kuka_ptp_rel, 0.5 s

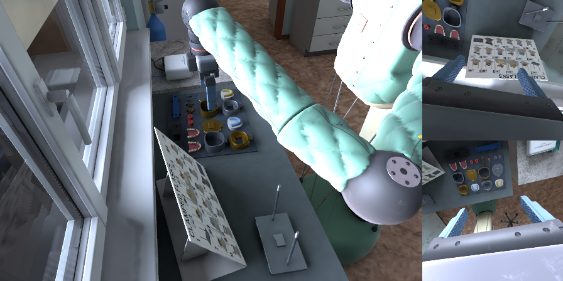R joints 100 61 -68 114 108 -115 59, 634 -334 609, 0 0 -100, 0 -100 0, 110. L joints 83 44 -70 112 90 -109 68, 711 174 426, -1 5 -100, -2 100 5, 110. Torso joints 764. Camera 792 831 882, -9 -72 -69, -99 17 -4

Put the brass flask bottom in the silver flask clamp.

R: PTP_REL {A1 0.00, A2 -0.01, A3 0.00, A4 0.20, A5 0.02, A6 0.04, A7 0.18}
L: PTP_REL {A1 -9.58, A2 -9.98, A3 -12.79, A4 5.76, A5 -14.09, A6 11.27, A7 13.46}
SET_torso({t1 1.1})
